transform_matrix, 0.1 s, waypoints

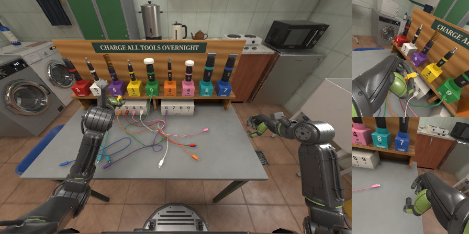R 448 -338 114, 17 42 -89, 96 -28 5, 17, tips 17 25 107, 17 69 107, 6 44 74, -10 40 66, -21 39 60. L 546 263 214, 81 -31 -50, -36 -93 -2, 3, tips 18 -33 107, 18 -59 109, 7 -45 62, -10 -44 56, -22 -42 50. Base. Head 0 46. Camera 102 -1 557, 70 0 -72, 0 -100 0
right matrix: 0.225 0.959 0.170 0.448 0.862 -0.278 0.425 -0.338 0.455 0.051 -0.889 0.114; gripper: 0.017; thumb: 0.017 0.025 0.107; index: 0.017 0.069 0.107; middle: 0.006 0.044 0.074; ring: -0.010 0.040 0.066; little: -0.021 0.039 0.060
left matrix: 0.457 -0.364 0.811 0.546 -0.198 -0.931 -0.306 0.263 0.867 -0.021 -0.498 0.214; gripper: 0.003; thumb: 0.018 -0.033 0.107; index: 0.018 -0.059 0.109; middle: 0.007 -0.045 0.062; ring: -0.010 -0.044 0.056; little: -0.022 -0.042 0.050
base: 0.000 0.000 0.000
head: 0.000 0.801

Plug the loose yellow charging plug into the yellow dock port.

right matrix: 0.225 0.959 0.170 0.447 0.861 -0.277 0.426 -0.338 0.456 0.051 -0.889 0.114; little: -0.022 0.040 0.059
left matrix: 0.595 -0.178 0.784 0.555 -0.126 -0.984 -0.128 0.253 0.794 -0.023 -0.608 0.205; gripper: 0.000; thumb: 0.020 -0.052 0.095; index: 0.023 -0.038 0.094; middle: 0.007 -0.044 0.063; ring: -0.010 -0.044 0.055; little: -0.021 -0.041 0.052
head: -0.002 0.800
